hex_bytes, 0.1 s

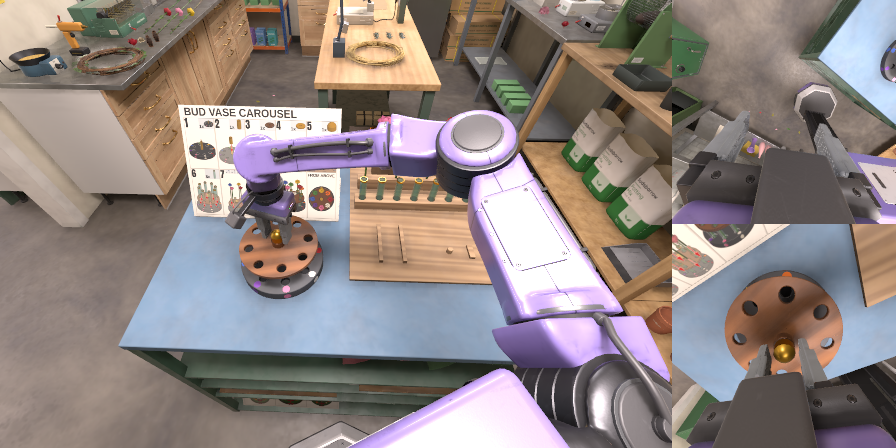R -134 517 410, -1 100 -1, 95 0 -32, 40. L -543 194 49, 0 100 0, 92 0 38, 94. Base. Head -23 50. Camera 636, 0 76 65, 100 0 0

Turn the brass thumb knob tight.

7FF7FB80080381A6A391F800800800800800800000800800800800800
